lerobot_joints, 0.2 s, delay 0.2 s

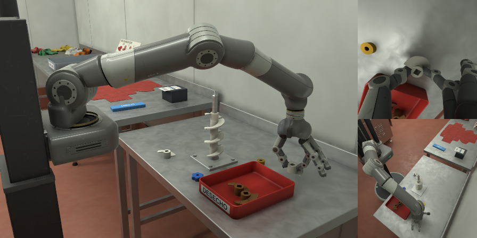R joints 34 69 34 59 -59 70 46, 746 -235 59, 2 -5 -100, 42 -91 5, 25, tips 0 -26 176, 30 110 169, 0 22 178, -30 109 169. Torso joints 741. Camera -141 -956 610, 47 82 -33, 86 -50 -1
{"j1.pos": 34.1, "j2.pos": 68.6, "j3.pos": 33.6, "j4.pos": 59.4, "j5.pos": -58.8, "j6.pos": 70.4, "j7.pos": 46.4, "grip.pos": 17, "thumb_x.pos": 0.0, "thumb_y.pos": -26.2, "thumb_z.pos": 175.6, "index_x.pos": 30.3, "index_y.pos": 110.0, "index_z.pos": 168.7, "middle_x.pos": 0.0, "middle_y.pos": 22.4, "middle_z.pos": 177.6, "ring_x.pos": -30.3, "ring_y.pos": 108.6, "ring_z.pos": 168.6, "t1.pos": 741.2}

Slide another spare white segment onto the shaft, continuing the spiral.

{"j1.pos": 34.9, "j2.pos": 58.8, "j3.pos": 35.5, "j4.pos": 68.3, "j5.pos": -57.8, "j6.pos": 73.8, "j7.pos": 60.4, "grip.pos": 7, "thumb_x.pos": 0.0, "thumb_y.pos": -9.9, "thumb_z.pos": 170.0, "index_x.pos": 30.3, "index_y.pos": 99.9, "index_z.pos": 174.4, "middle_x.pos": 0.0, "middle_y.pos": 0.4, "middle_z.pos": 168.5, "ring_x.pos": -30.3, "ring_y.pos": 95.4, "ring_z.pos": 175.3, "t1.pos": 742.0}
